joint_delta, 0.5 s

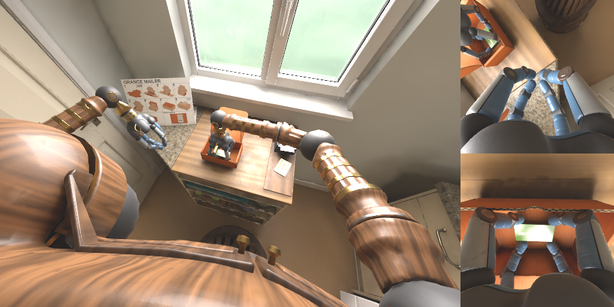R joints -4 66 -93 77 67 -82 37, 582 226 23, 0 0 -100, 70 71 0, 76, tips 0 -49 176, 44 0 176, 0 46 176, -44 -1 176. L joints 102 77 -97 115 99 -83 18, 446 499 180, 0 -42 -91, -100 -8 4, 15, tips 0 18 179, 17 0 179, 0 -17 179, -17 0 179. Torso joints 445. Base. Camera 103 26 816, 52 16 -84, 30 -96 0

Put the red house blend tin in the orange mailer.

R530544528577533441544522t500490502i514500503m500512503r487501503 L500500500501499500501501t500500500i501500500m500500500r500500500 B500500500
